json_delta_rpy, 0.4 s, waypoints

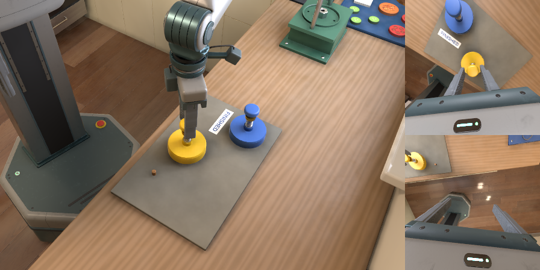R 496 -250 1172, 0 0 -100, 0 -100 0, 128. L 617 105 967, 0 0 -100, 86 -51 0, 46. Camera 1029 -265 1624, -44 44 -78, 68 73 4

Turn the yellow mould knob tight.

{"right": {"position": {"x": 0.1, "y": 0.1, "z": -0.1}, "rotation": {"roll": -0.1, "pitch": -0.1, "yaw": 0.0}}, "left": {"position": {"x": -0.1, "y": -0.7, "z": -0.2}, "rotation": {"roll": 0.0, "pitch": -0.4, "yaw": 59.2}}}
